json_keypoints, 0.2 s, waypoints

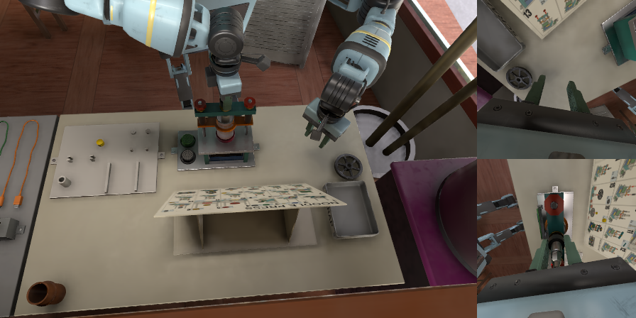R 439 -53 259, 0 -1 -100, 100 -9 0, 29. L 565 183 143, 0 0 -100, -90 -43 0, 43. Base. Camera 883 -199 866, -40 18 -90, 33 94 4
{"right": {"points": [439.6, -52.3, 378.7, 415.0, -50.8, 258.8, 463.9, -55.0, 258.7]}, "left": {"points": [564.8, 182.3, 263.3, 536.2, 169.0, 143.3, 593.4, 196.1, 143.4]}, "base": [0.0, 0.0, 0.000]}

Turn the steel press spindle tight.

{"right": {"points": [440.1, -53.0, 377.7, 408.3, -57.6, 257.8, 471.9, -49.8, 257.7]}, "base": [-0.1, 0.1, 0.000]}
